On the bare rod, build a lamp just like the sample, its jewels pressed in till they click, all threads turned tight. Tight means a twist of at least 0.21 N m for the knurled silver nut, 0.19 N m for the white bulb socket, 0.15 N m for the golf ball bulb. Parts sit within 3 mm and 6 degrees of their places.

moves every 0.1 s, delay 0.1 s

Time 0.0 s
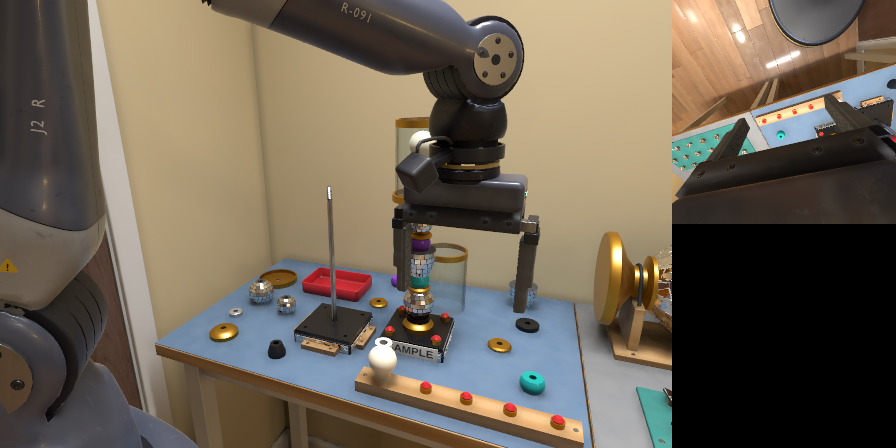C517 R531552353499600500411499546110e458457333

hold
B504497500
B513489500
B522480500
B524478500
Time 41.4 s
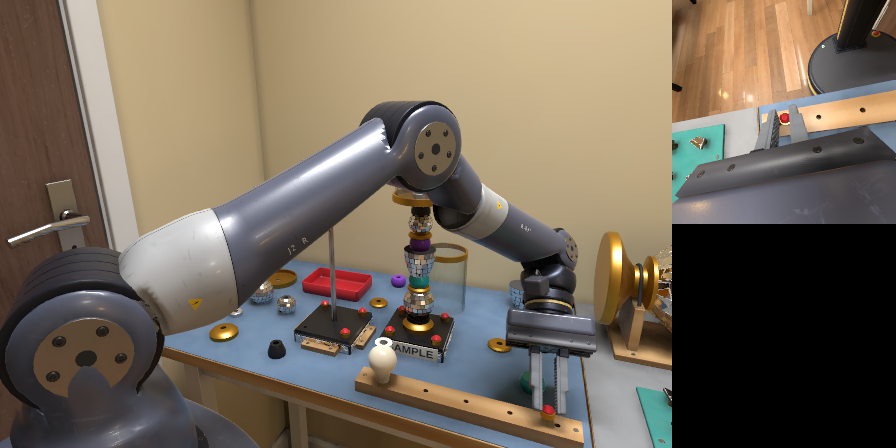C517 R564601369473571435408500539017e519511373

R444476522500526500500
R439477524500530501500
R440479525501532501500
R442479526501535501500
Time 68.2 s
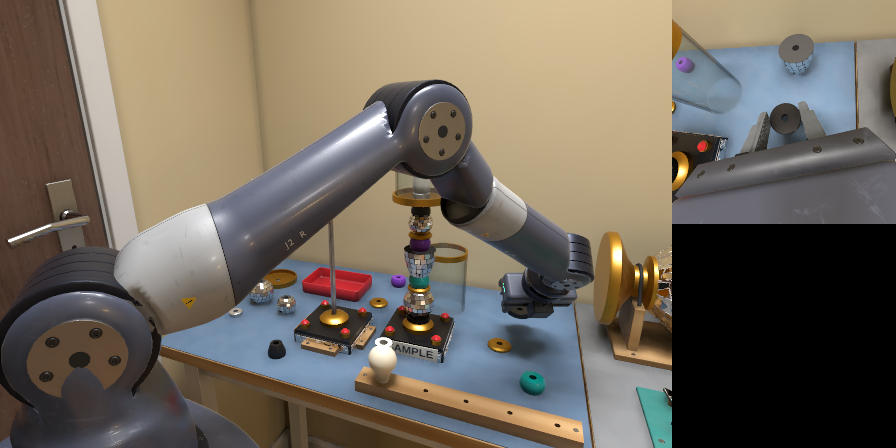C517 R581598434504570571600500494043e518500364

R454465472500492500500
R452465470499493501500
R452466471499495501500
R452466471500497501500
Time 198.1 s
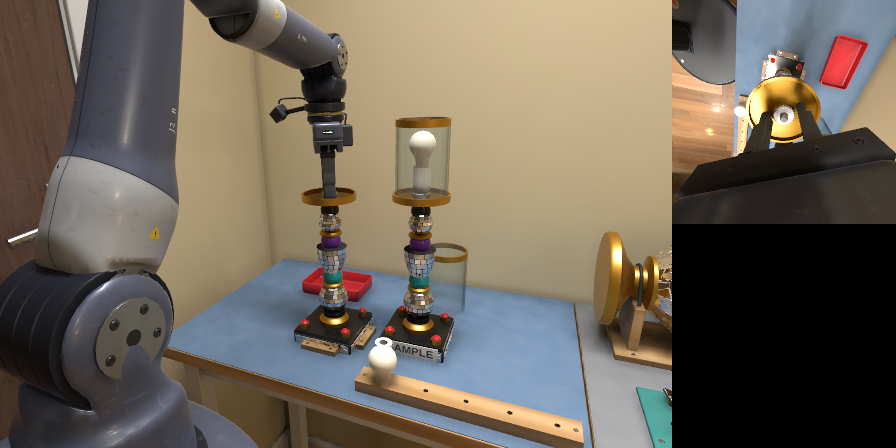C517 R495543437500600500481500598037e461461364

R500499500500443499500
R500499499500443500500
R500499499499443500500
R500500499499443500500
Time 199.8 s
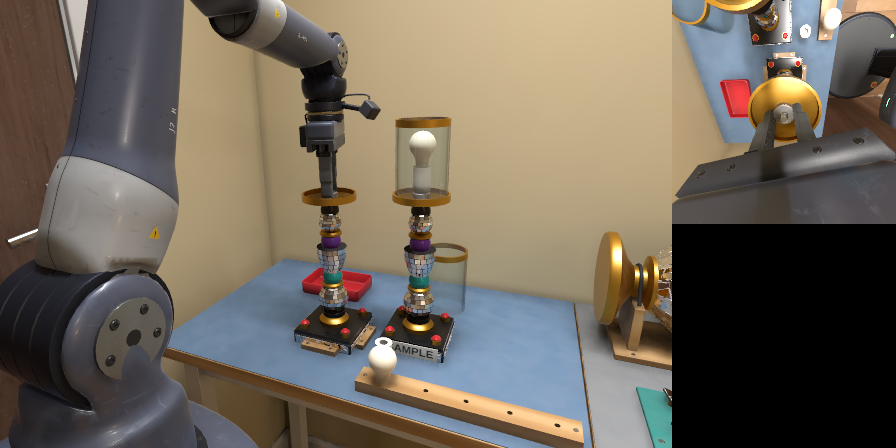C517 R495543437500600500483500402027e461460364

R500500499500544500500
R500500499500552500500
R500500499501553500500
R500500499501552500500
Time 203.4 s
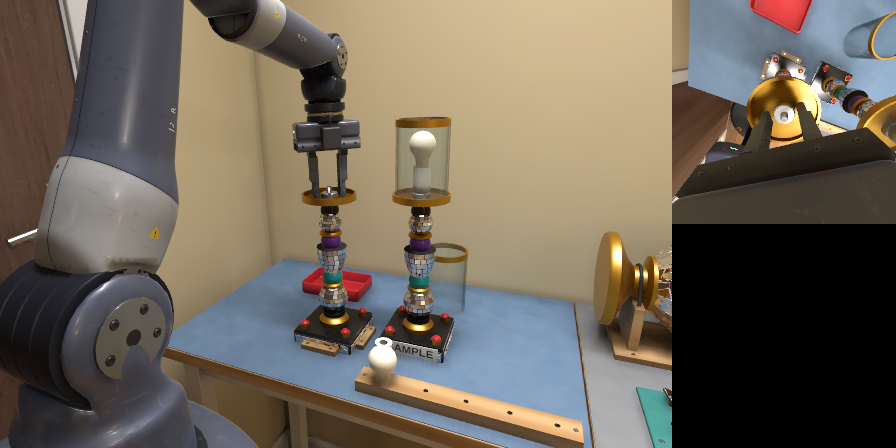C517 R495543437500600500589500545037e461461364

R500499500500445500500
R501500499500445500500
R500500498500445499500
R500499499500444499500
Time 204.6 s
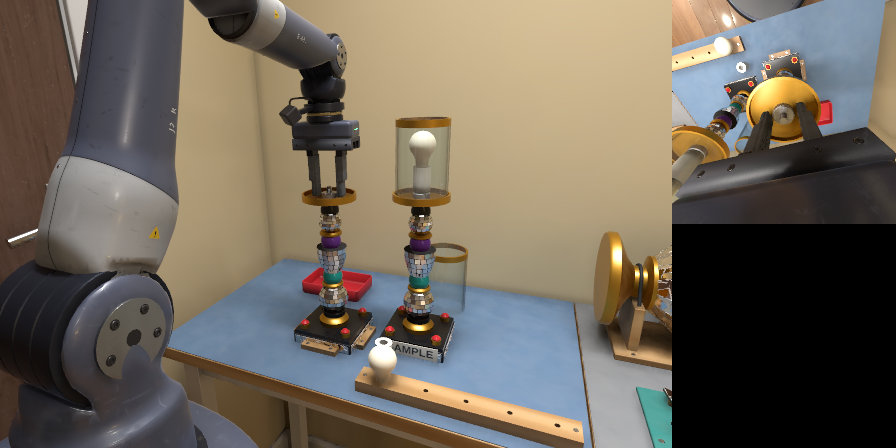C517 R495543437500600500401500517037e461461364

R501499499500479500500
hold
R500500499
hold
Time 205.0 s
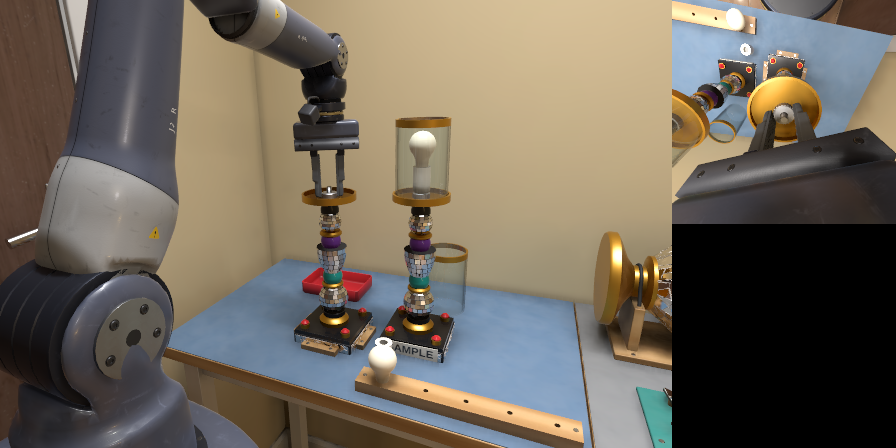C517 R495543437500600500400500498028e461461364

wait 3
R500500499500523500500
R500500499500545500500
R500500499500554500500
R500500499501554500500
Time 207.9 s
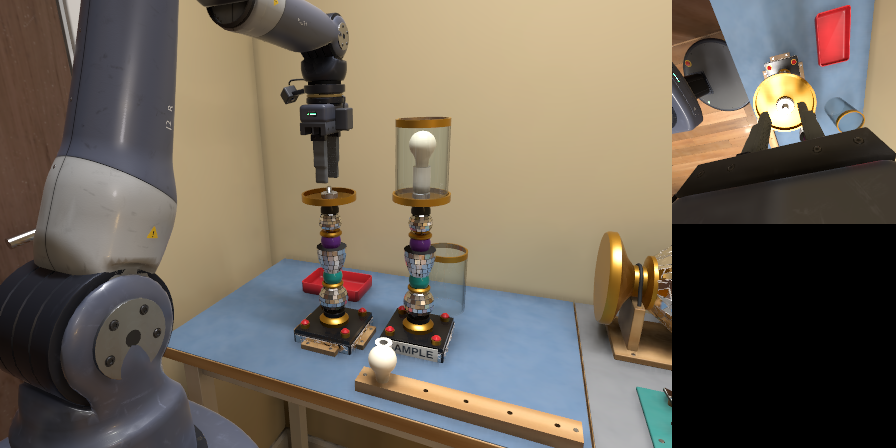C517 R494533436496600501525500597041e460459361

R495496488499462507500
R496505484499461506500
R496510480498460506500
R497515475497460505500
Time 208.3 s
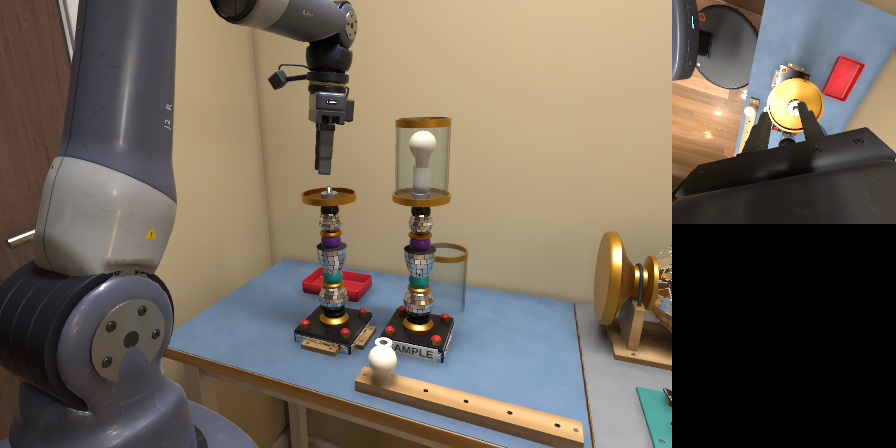C517 R492532431487599496468500595041e461459360

R499519472497462503500
R500520470498466502500
R500522470498469502500
R501527467497468502500
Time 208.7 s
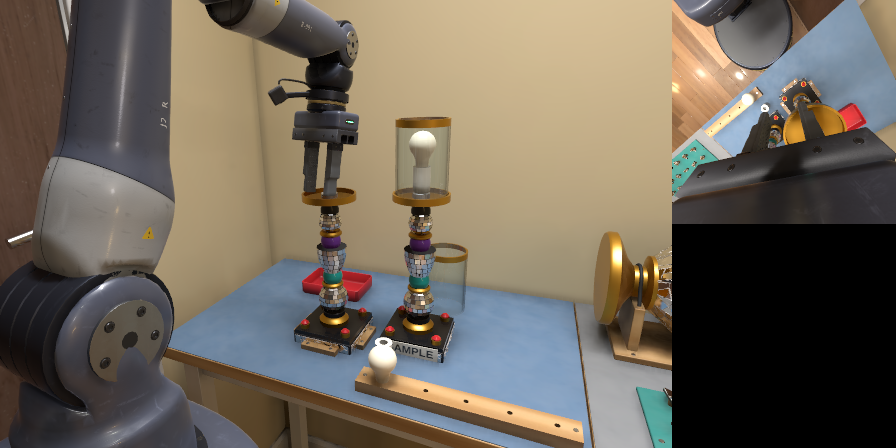C517 R491541419487598485423500564041e459458356

R503532464496464501500
R505534465495462501500
R507534469494461501500
R510532476492461500500
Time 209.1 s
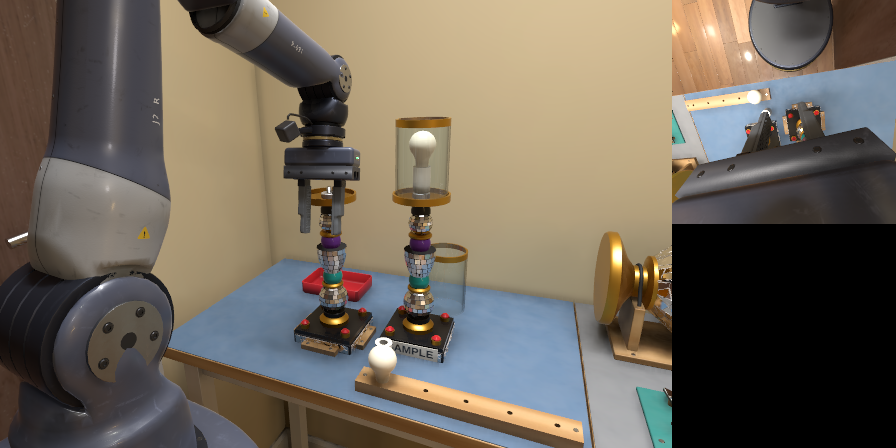C517 R493555404496597475401500515041e459457355

R512531481491459498500
R514530488491459497500
R516529494491459496500
R517528501492458495500
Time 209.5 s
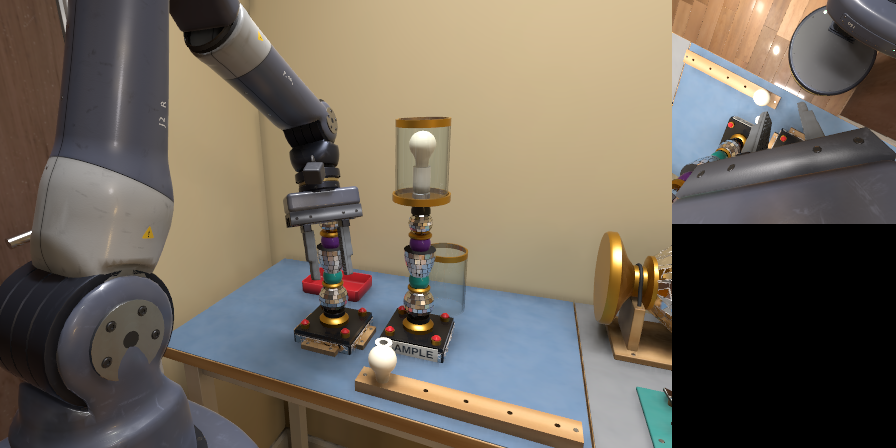C517 R498569397517592466411500455041e460459361

R519527507495458494500
R520527513497459495500
R521527517498459496500
R521527521499461497500
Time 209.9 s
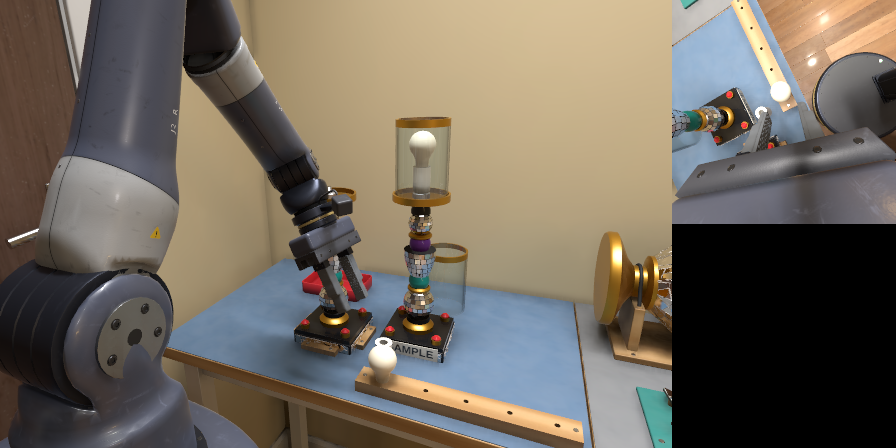C517 R507581401542588478455500411041e462462368

R519526522500465498500
R515523518501474499500
R510520512501483500508
R506515506501491500500
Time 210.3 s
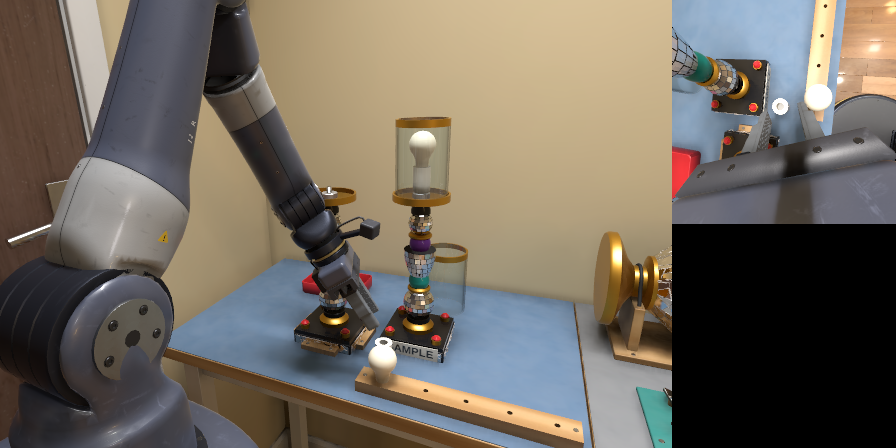C517 R514591408550587498497500400041e466466373

R503509502
R501504500500499500500
R501500500
hold
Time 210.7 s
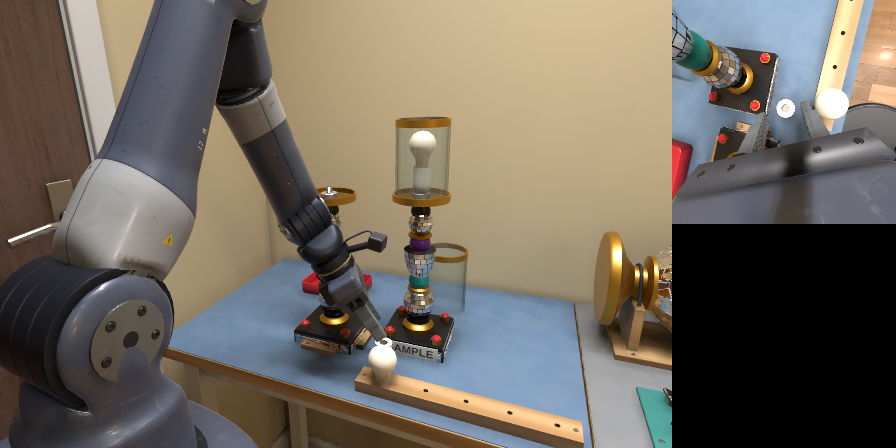C517 R515596410549587503506500400049e469469376

hold
hold
hold
R503508499
R505517499
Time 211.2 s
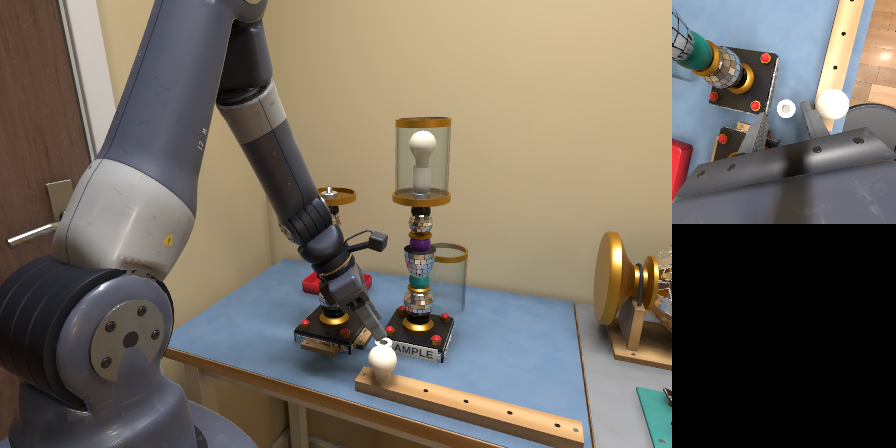C517 R516597410550587503505500400049e470470377

R506522499
R505521499
R503516499501501500500
R501509500
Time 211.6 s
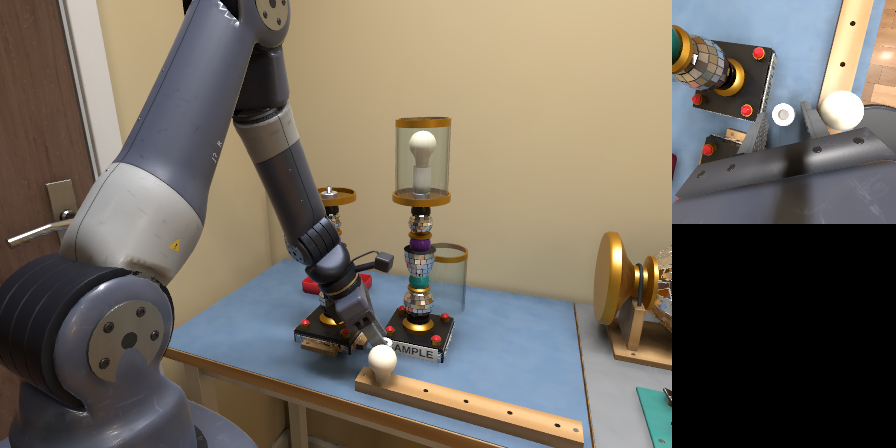C517 R518606410550587503505500400049e475475383

R500504500
hold
hold
R500499499500500500475
hold
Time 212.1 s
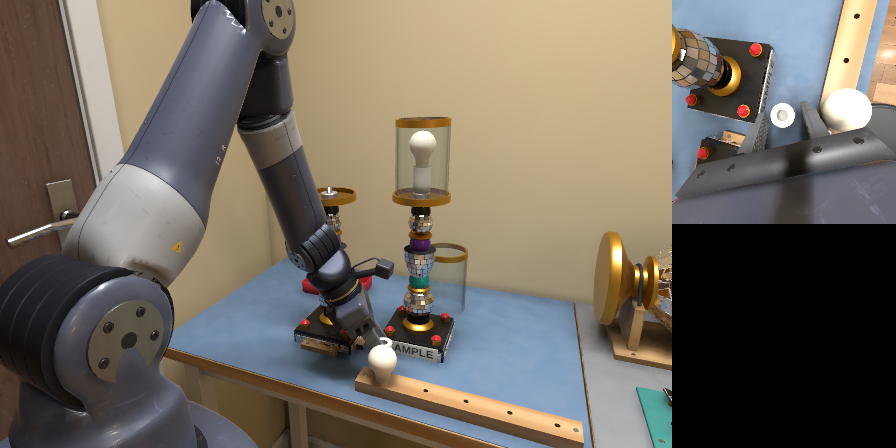C517 R518607410550587503505501400049e475476384

hold
hold
hold
hold
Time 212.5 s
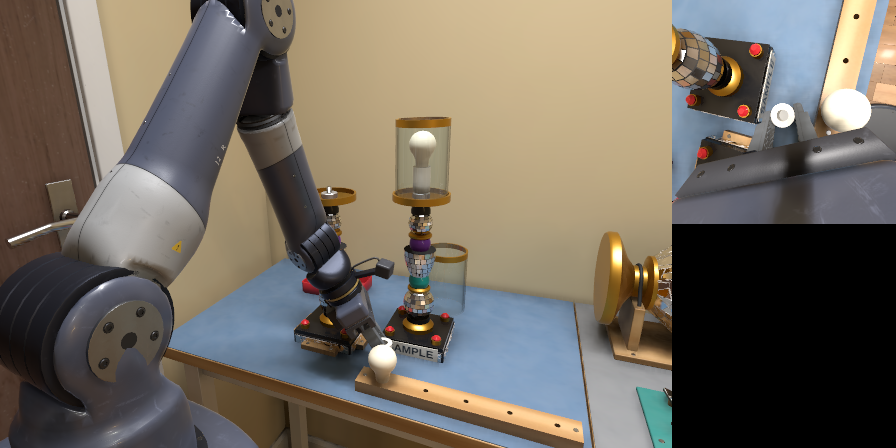C517 R518607410550587503505500400030e475476384

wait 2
R501485500500499499500
R502469500500497499500
R503456500500494500500
R505447500500491500500
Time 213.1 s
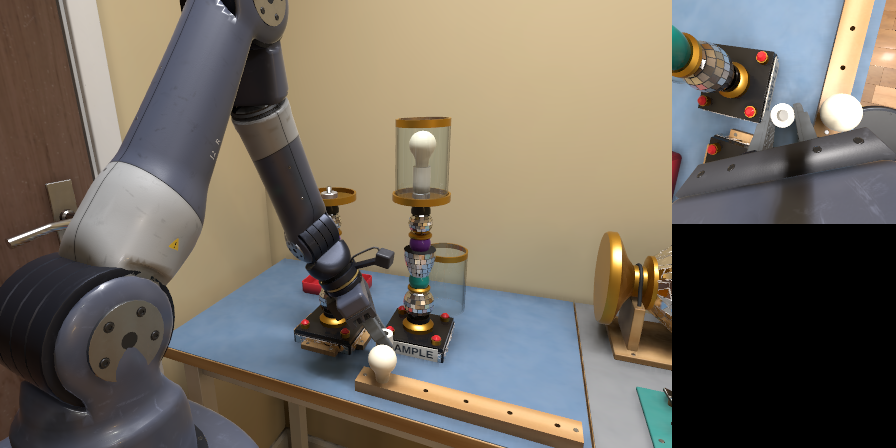C517 R519601410550586504507500400029e473472380

R505444500499488500500
R504446501499486500500
R502446500500487500500
R496446498500489499500
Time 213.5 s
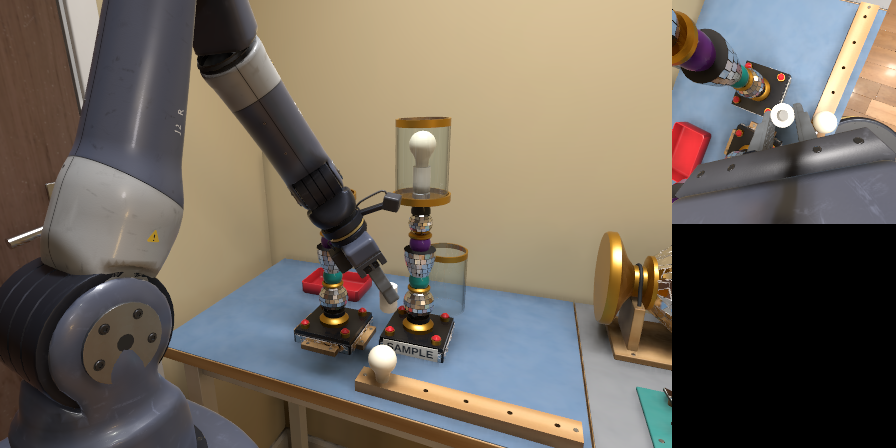C517 R520578411548587512523500403029e464460360

R487447497500493499500
R480448497
R474449499
R469450503499501500500
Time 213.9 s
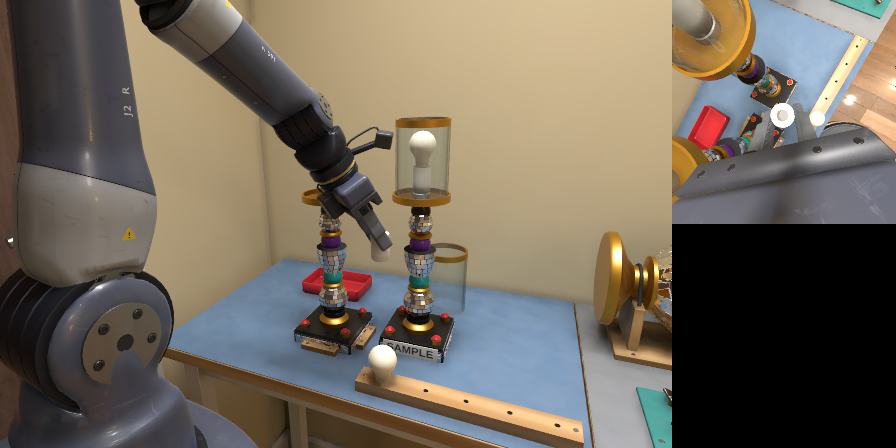C517 R514552410547586517534500406029e449454337

R468453511
R469459518
R470469526500499501500
R471481532500497501500
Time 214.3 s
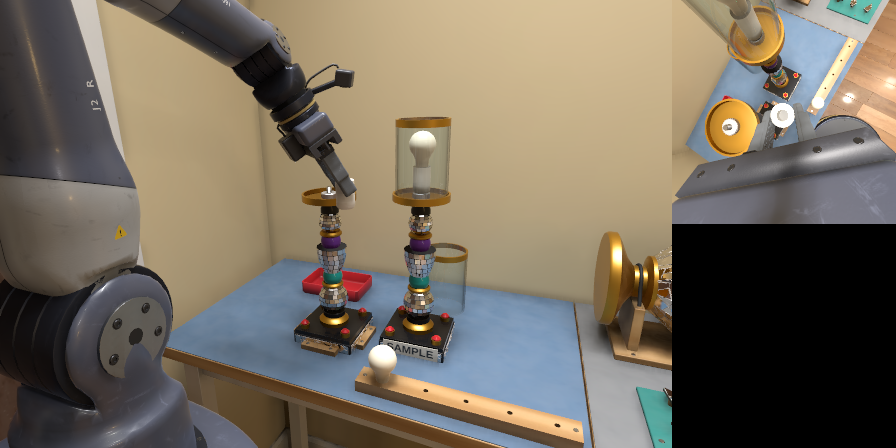C517 R500532416548586516533500406029e445453332

R474494536500497500500
R477501536501496500500
R487503527
R496502516
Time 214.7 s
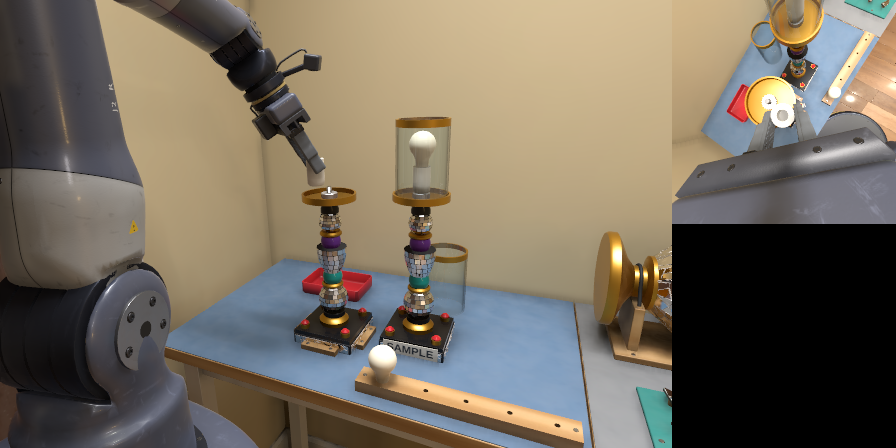C517 R490529430546587518537500407029e447454339

R501500508500499500500
R502500503
R502499500
hold
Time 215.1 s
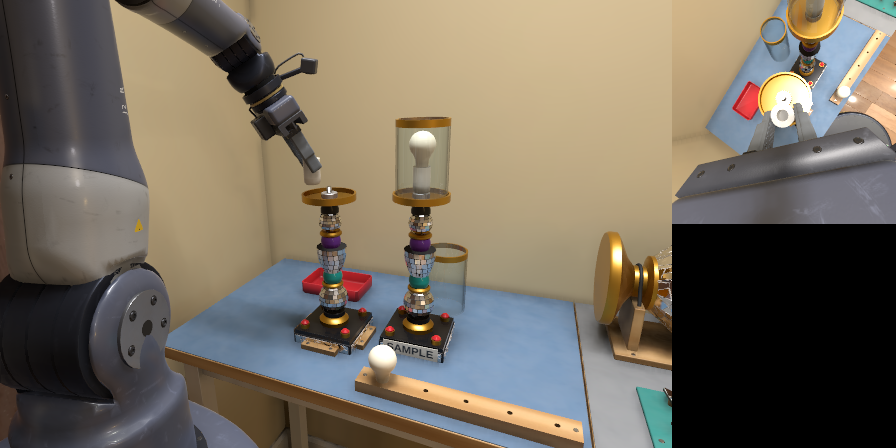C517 R489530435546587519539500408029e448454344

hold
hold
R510500503
R518501507
R517503507
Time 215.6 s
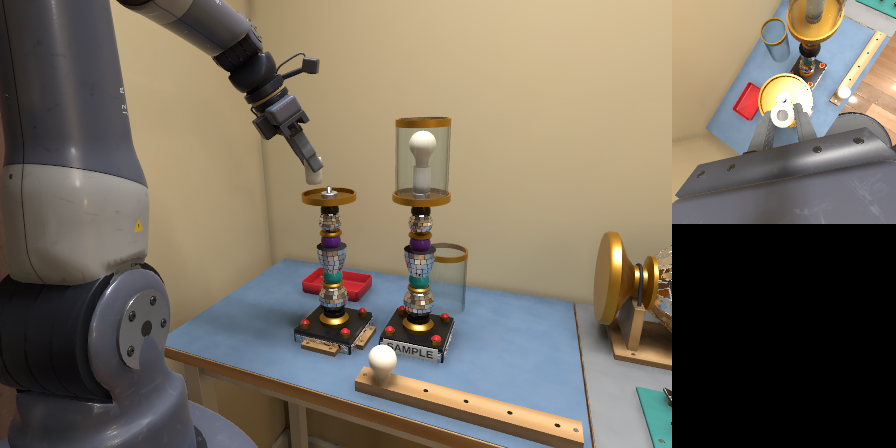C517 R492530436546587519539500408029e448454346

R511504504
R505503502
R502502500
R500502499
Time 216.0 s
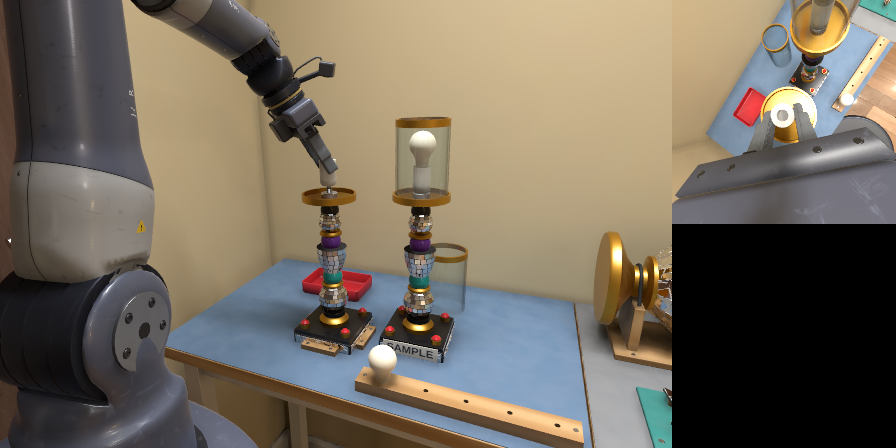C517 R496532438546587519539500408029e449455348

R500504499
R500504499
R500503499
hold
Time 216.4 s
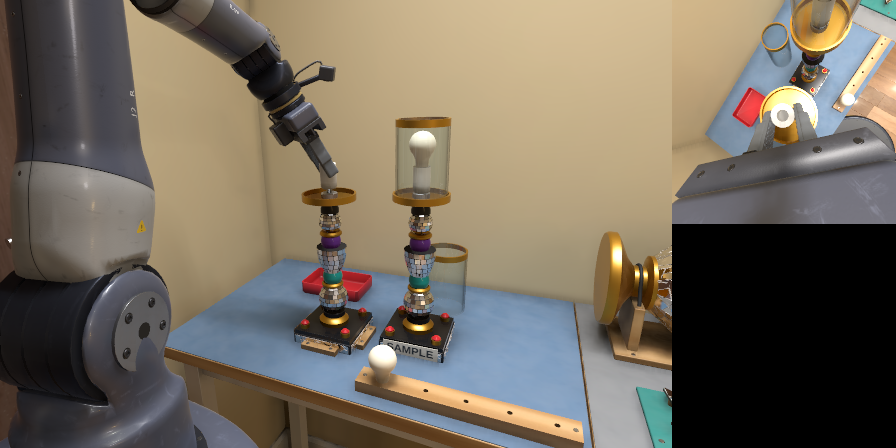C517 R496533437546587519539500408030e449455348

hold
hold
R500499499
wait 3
R500499499500500500519
hold
hold
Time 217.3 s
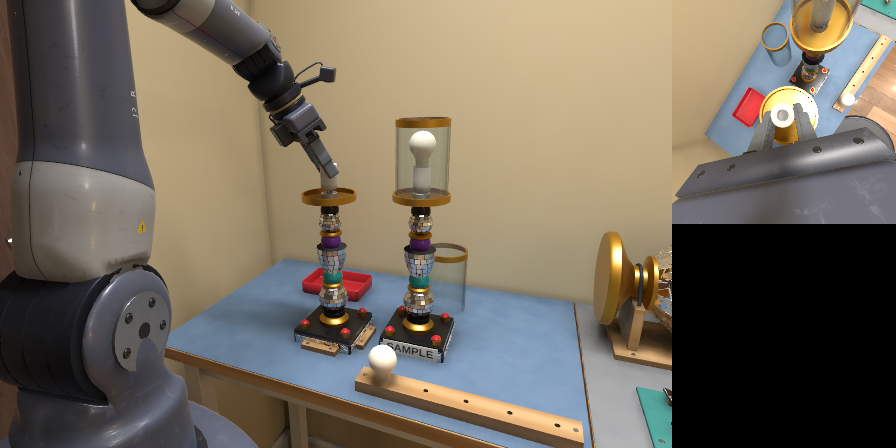C517 R496533438546587519539500408032e450455349

hold
hold
hold
R500500499499498502500
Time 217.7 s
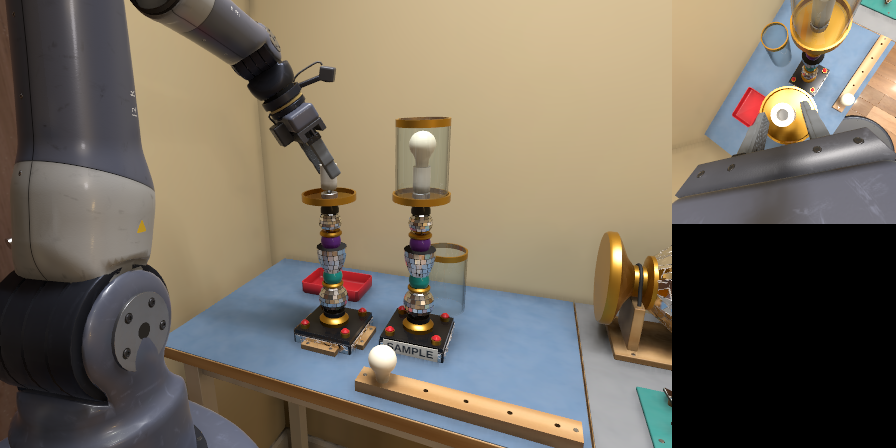C517 R496533437546587519539500408048e450455348

R500501499497493507500
R500501499493487513500
R501501499489482517500
R500501500487480519500
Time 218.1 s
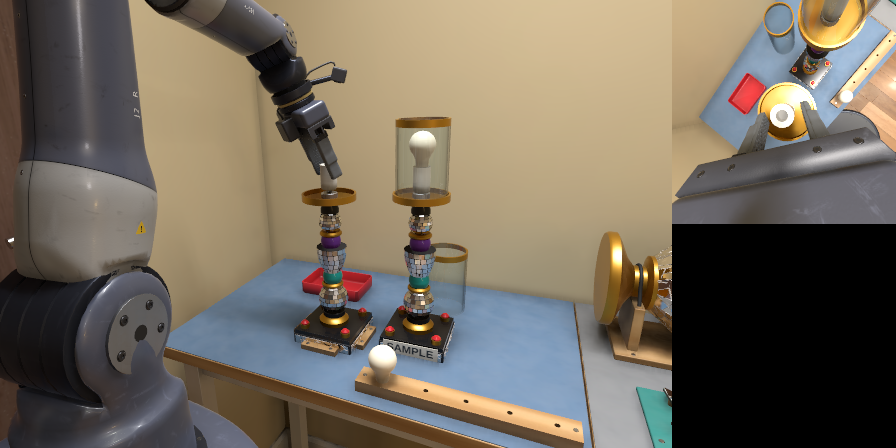C517 R496533437531593518552499414048e451455349

R500501499486481517500
R500501499487483514500
R500501499490487510500
R500500498494492506500
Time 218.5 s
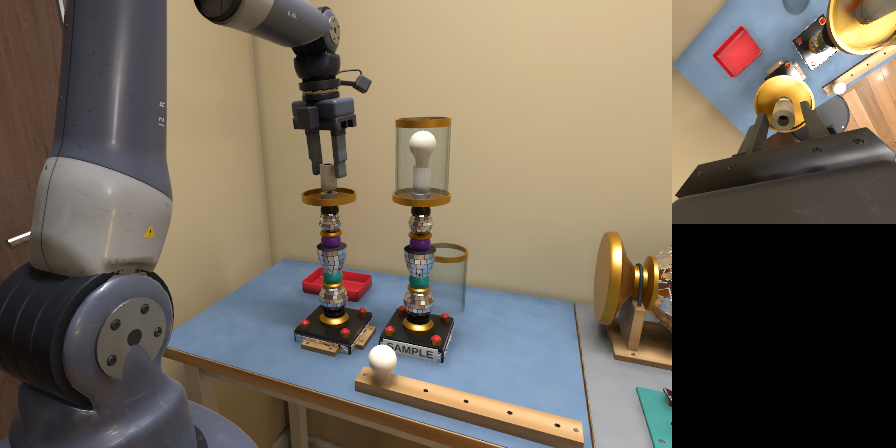C517 R496534438502600503574500433048e459459361

hold
hold
hold
R499501500
R499502500499500500475
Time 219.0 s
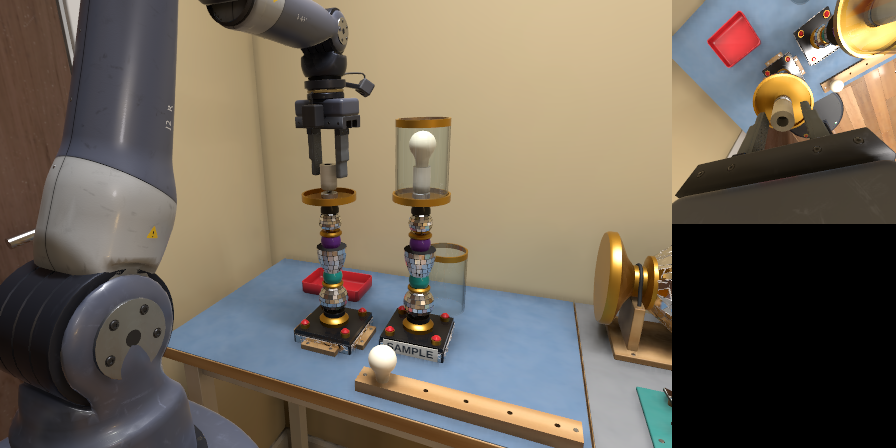C517 R496534437500600501576500435048e460460362

hold
hold
hold
R500499499
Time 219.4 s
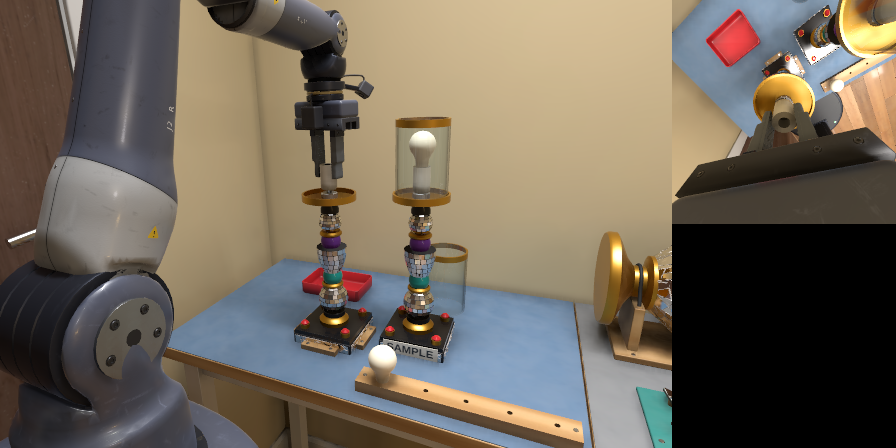C517 R495535438500600500576500435029e460460362

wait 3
R500500499
hold
hold
R500500499501523500500
R500500499501546500500
R500500499501553500500
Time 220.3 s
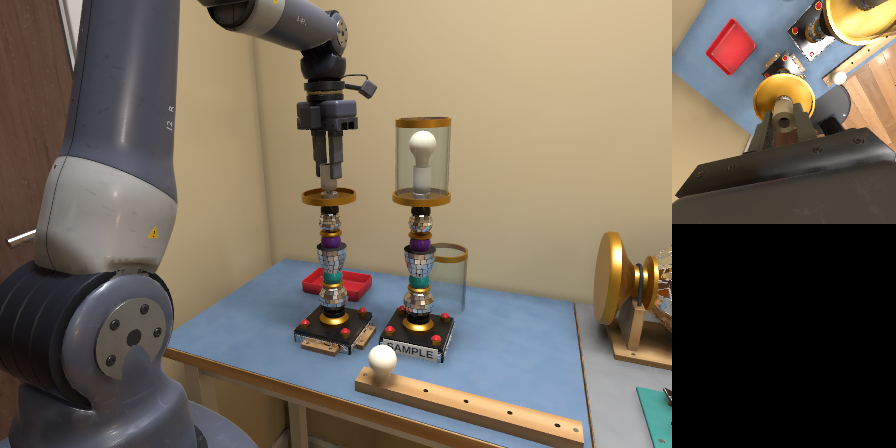C517 R495535438500600500558500419029e460460362

R500500499501553500500
R500500499501555500500
R500500499502555500500
R500500500502554500500
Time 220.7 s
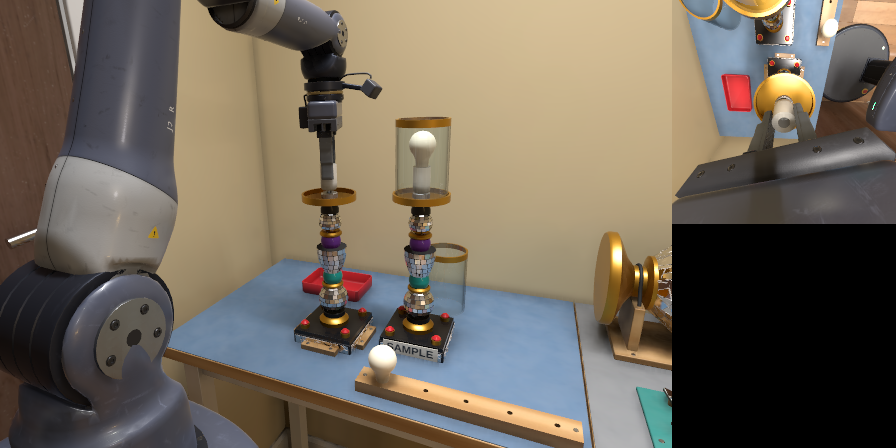C517 R495535437500600499471499404029e460460363

R500500500501555500500
R500500500501555500500
R500500500502555500500
R500500500502555500500
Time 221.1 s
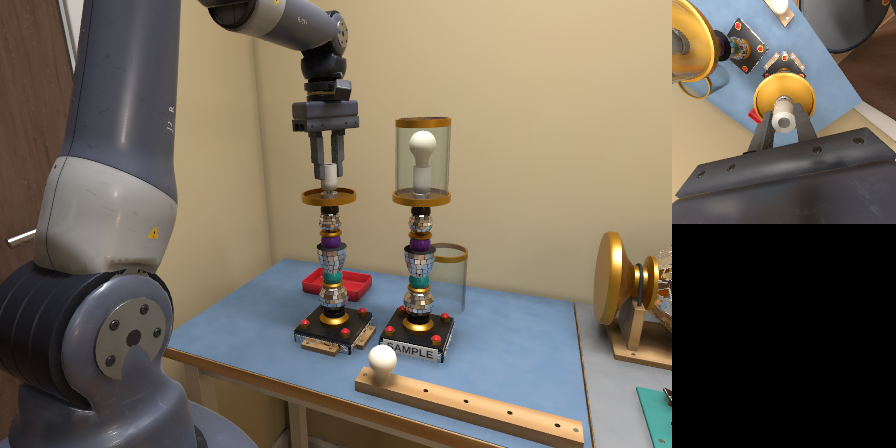C517 R495535437500600499415499447029e460460363

R500500500501555500500
R500500500501554499500
R500500500501555499500
R500500500501555499500
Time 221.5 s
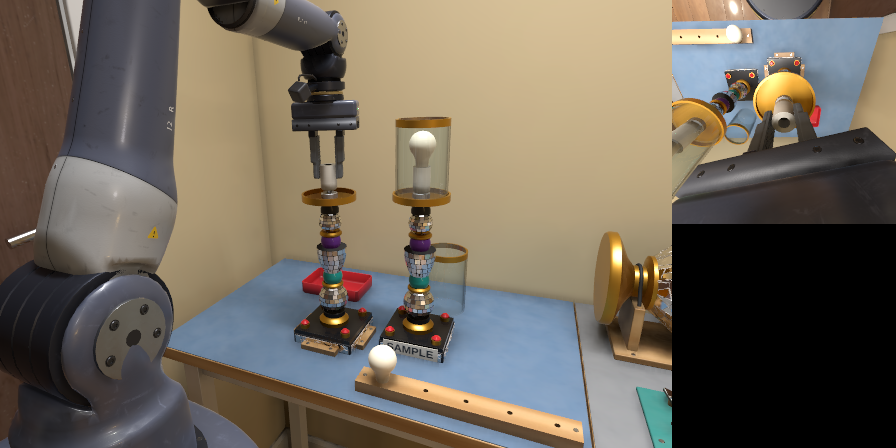C517 R495535437499600499406500535029e460460363

R501500500501555499500
R501500500501555499500
R501500500501555499500
R501500500501554499500
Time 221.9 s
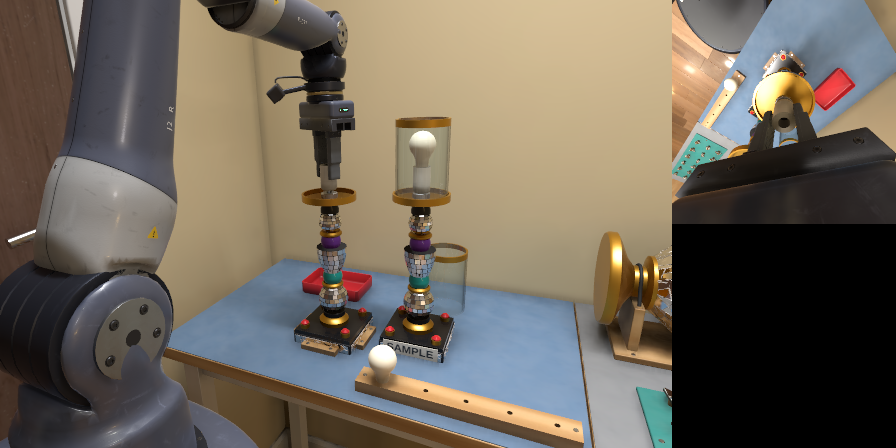C517 R495535437499600499463500593029e460460363

R501500500501554499500
R501500500501555499500
R501500499501555499500
R501500499501555499500
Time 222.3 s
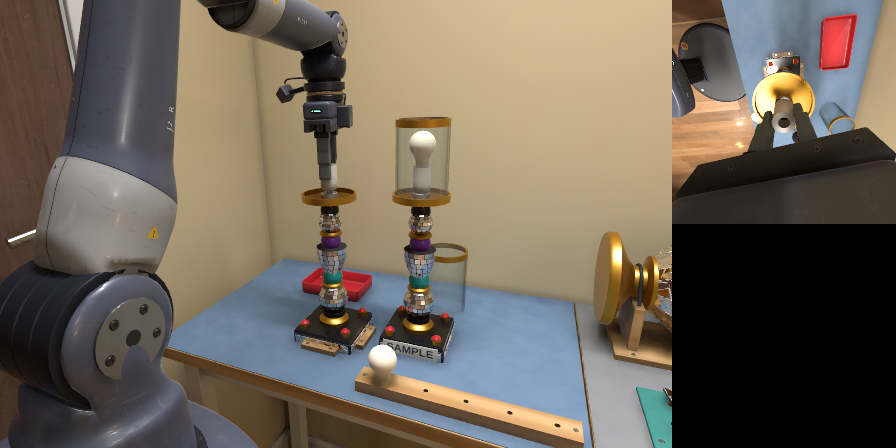C517 R495535437499600499533501594029e460460363

R501500499501555499500
R501500499501555499500
R501500499501554499500
R501500499501554499500
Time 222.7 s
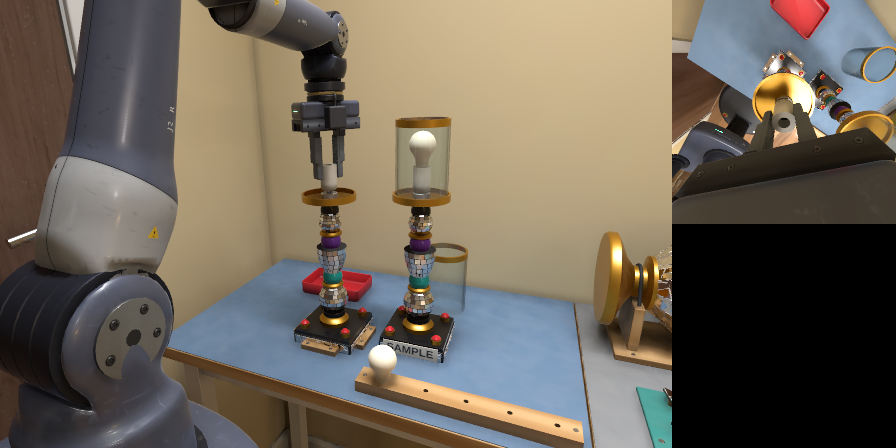C517 R495535438499600499595501531029e460460363

R501500499501551499500
R501500499501532499500
hold
hold
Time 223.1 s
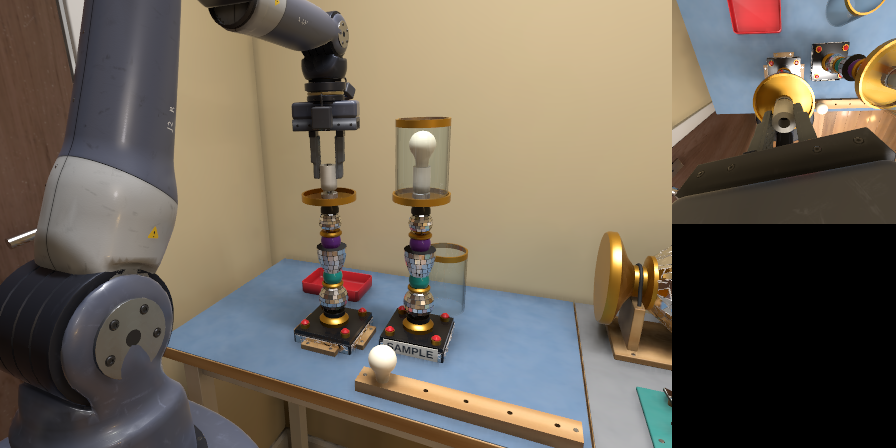C517 R495535438499600500598501482029e460460363

hold
R500500499501500499510
R500500499501500499509
hold
hold
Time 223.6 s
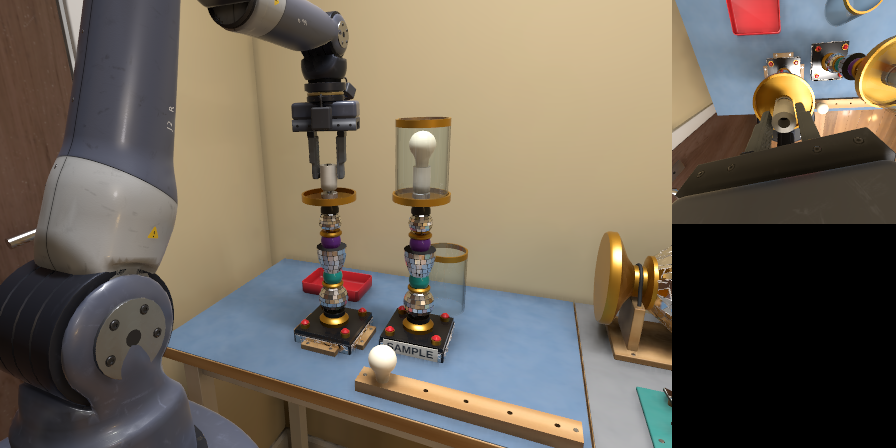C517 R495535437499600500598501482038e460460362

R500499499500487499500
R500499499500463499500
R500499499499447500500
R501500499499442500500
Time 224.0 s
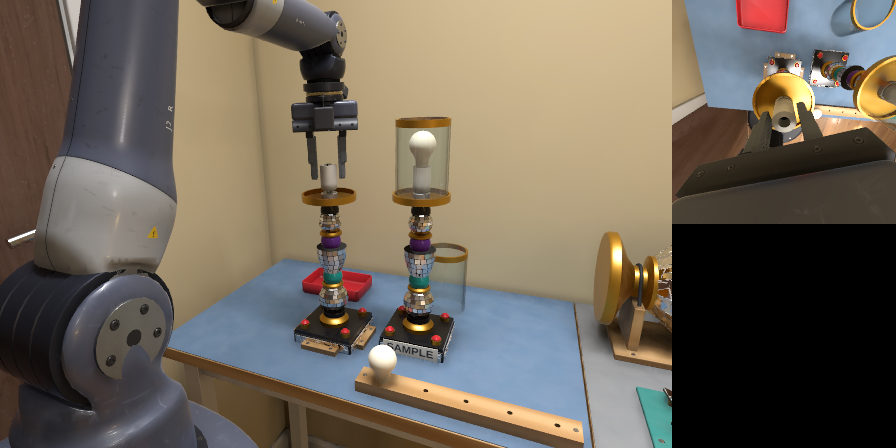C517 R495535437500600500598500517038e460460362

R501500500500441500500
R500499499500442500500
R500499499500441499500
R500500499499441499500
